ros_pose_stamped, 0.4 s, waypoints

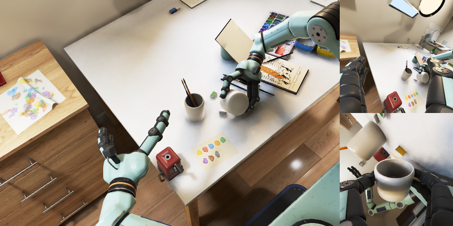R 572 -35 72, -37 89 -26, -62 -45 -65, 81, tips 0 -58 177, 15 45 176, -15 46 177. L 561 373 345, 77 -58 -25, -49 -80 34, 152, tips 0 92 177, 15 -91 178, -15 -91 178. Camera 165 466 975, 49 -26 -83, -60 -80 -10
right_pose: {position: {x: 0.5716, y: -0.0346, z: 0.0717}, orientation: {x: -0.775, y: 0.173, z: 0.352, w: 0.496}}
right_gripper: {position: 0.0812}
right_thumb: {thumb_x: 0.0000, thumb_y: -0.0579, thumb_z: 0.1769}
right_index: {index_x: 0.0152, index_y: 0.0453, index_z: 0.1765}
right_middle: {middle_x: -0.0152, middle_y: 0.0464, middle_z: 0.1769}
left_pose: {position: {x: 0.5611, y: 0.3730, z: 0.3446}, orientation: {x: 0.784, y: -0.115, z: 0.535, w: 0.294}}
left_gripper: {position: 0.1523}
left_thumb: {thumb_x: 0.0000, thumb_y: 0.0921, thumb_z: 0.1765}
left_index: {index_x: 0.0152, index_y: -0.0906, index_z: 0.1780}
left_middle: {middle_x: -0.0152, middle_y: -0.0906, middle_z: 0.1780}

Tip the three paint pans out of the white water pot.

right_pose: {position: {x: 0.5728, y: -0.0330, z: 0.0717}, orientation: {x: -0.771, y: 0.186, z: 0.360, w: 0.491}}
right_gripper: {position: 0.0674}
right_thumb: {thumb_x: 0.0000, thumb_y: -0.0476, thumb_z: 0.1767}
right_index: {index_x: 0.0152, index_y: 0.0371, index_z: 0.1754}
right_middle: {middle_x: -0.0152, middle_y: 0.0371, middle_z: 0.1756}
left_pose: {position: {x: 0.5609, y: 0.3729, z: 0.3448}, orientation: {x: 0.784, y: -0.115, z: 0.535, w: 0.294}}
